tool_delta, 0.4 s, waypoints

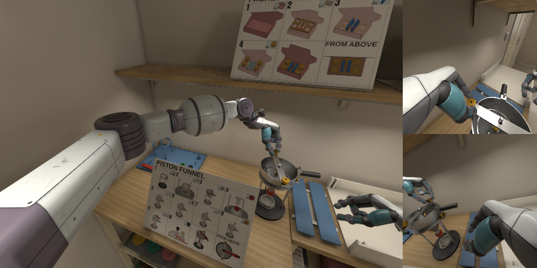R 492 520 330, -68 65 35, 46 0 89, 10, tips 21 37 153, 23 80 154, 8 54 93. L 327 429 566, 29 86 -42, -81 -1 -58, 10, tips 22 -36 153, 24 -77 155, 9 -55 79. Base. Camera 696, 0 52 85, 100 0 0

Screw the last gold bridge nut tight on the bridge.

R499500500499499501501t500500500i500500500m500500500 L502496500476501540490t500489497i501510497m500500500 B500500500
